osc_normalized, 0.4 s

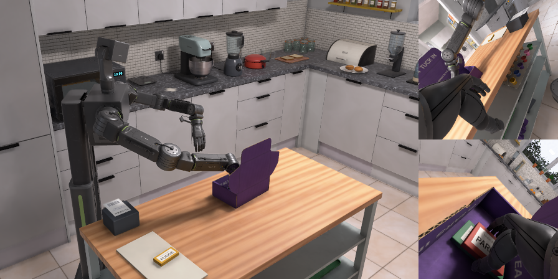R 678 -168 31, 0 0 -100, 74 67 0, 63, tips 13 1 105, 18 77 105, 4 77 105, -11 77 102, -23 78 90. L 472 103 119, 0 -6 -100, -13 99 -6, 60, tips 13 -3 105, 18 -75 105, 4 -75 105, -11 -76 102, -23 -75 91. Base. Camera 407 -1911 1107, 6 90 -42, 100 -6 1

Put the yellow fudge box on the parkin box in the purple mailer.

[-0.003, -0.004, 0.080, 0.000, 0.000, 0.000, -0.56, 0.000, 0.000, 0.000, 0.000, 0.000, 0.000, 0.000, 0.000, 0.000, 0.000, 0.000, 0.000, 0.000, 0.000, 0.000, 0.000, 0.000, 0.000, 0.000, 0.000, 0.000, -0.48, 0.000, 0.000, 0.000, 0.000, 0.000, 0.000, 0.000, 0.000, 0.000, 0.000, 0.000, 0.000, 0.000, 0.000, 0.000, 0.000, 0.000, 0.000]
